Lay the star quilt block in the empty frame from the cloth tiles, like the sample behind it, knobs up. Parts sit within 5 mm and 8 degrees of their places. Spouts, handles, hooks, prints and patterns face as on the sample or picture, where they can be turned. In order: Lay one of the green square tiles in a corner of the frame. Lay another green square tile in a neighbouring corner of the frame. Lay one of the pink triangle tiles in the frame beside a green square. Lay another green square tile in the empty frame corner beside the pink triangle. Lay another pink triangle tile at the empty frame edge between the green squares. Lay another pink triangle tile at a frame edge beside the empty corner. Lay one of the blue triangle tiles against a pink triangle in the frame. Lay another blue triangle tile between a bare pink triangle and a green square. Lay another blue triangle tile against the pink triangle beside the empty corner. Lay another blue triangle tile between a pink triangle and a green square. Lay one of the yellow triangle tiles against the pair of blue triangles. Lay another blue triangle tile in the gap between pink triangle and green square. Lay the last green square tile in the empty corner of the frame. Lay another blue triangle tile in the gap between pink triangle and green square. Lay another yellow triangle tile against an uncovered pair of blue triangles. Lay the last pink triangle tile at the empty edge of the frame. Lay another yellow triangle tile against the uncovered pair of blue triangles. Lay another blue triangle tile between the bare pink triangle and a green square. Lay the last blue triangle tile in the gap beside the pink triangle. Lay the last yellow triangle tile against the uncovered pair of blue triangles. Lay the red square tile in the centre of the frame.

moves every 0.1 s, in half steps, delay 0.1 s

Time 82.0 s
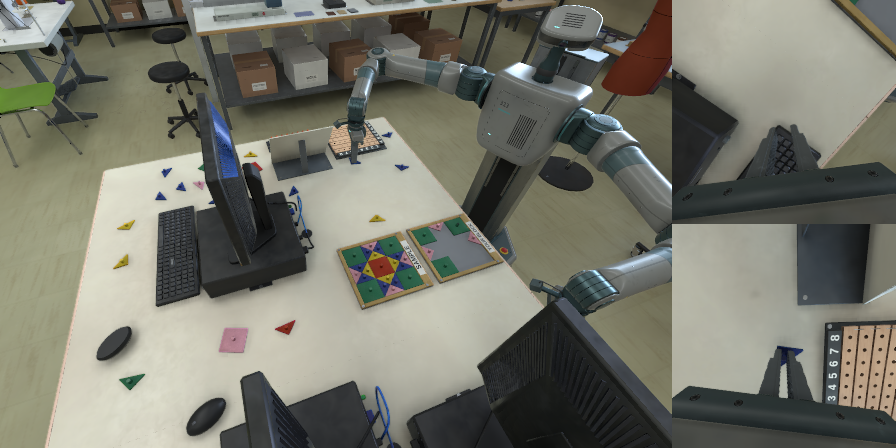C550 R521723537500600500486500599011e543646619 L640719332500600500542500591026e718648366

R592472404500516500500e461488423
R595484401500516500500e457496411
R595490401500516500500e458496403
R596496399499516497500e459496395
R596498399499516497500
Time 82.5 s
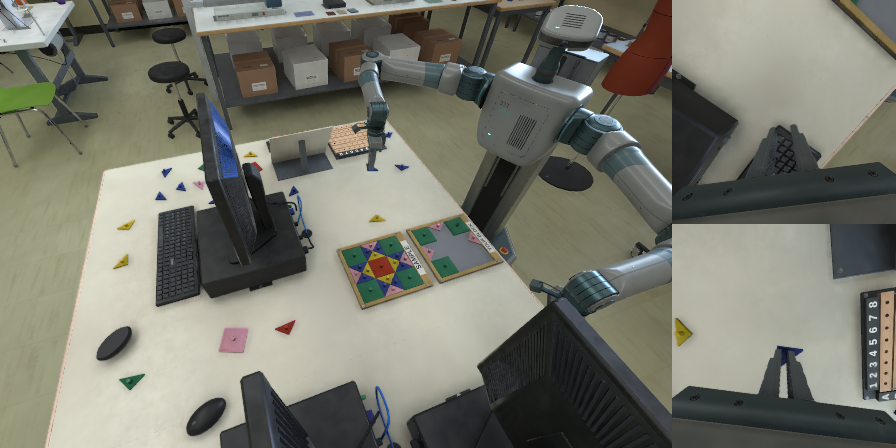C550 R540720516499600500497500600011e535644601 L639719332500600500543500591026e718648366

R596500399498516499500
R595500401498516499500
R595498401498516499500
R595498401498516499500e483502359
R596498399498516499500e491500353
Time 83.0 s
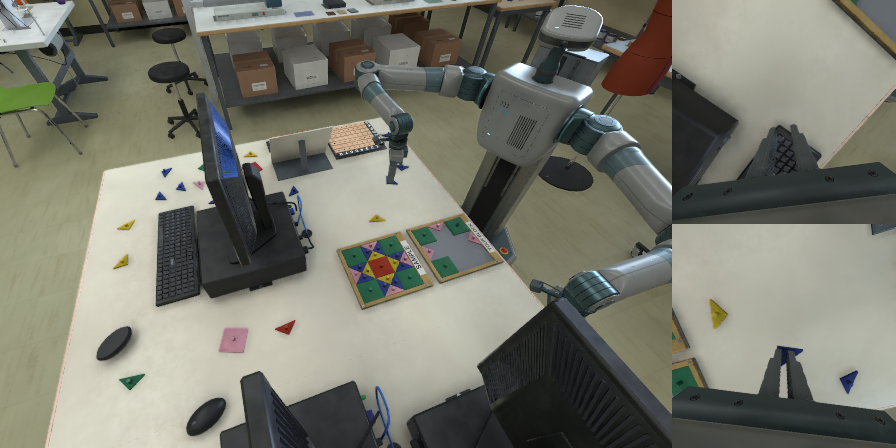C550 R560720495499600500509500600011e529645574 L640719332500600500543500591026e718648366

R595498401498516499500e500500353
R595498401498516499500e508504353
R595498401498516499500e517506353
R595500401498516499500e525504354
R595500401498516499500
